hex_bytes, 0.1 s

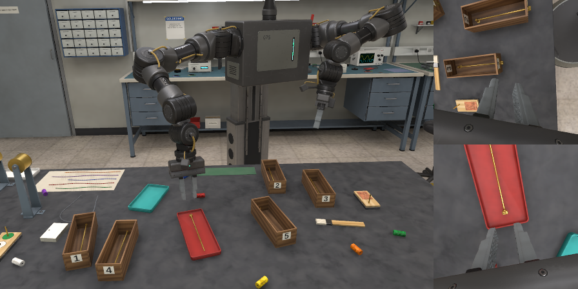R -101 555 939, 4 99 -13, -96 0 -30, 26. L 387 418 1227, -21 96 -20, 31 26 91, 23. Base. Camera 635, -1 37 93, 100 2 0

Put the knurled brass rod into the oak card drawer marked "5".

800800800800800800C4471B76E85289789160BC9F800800800
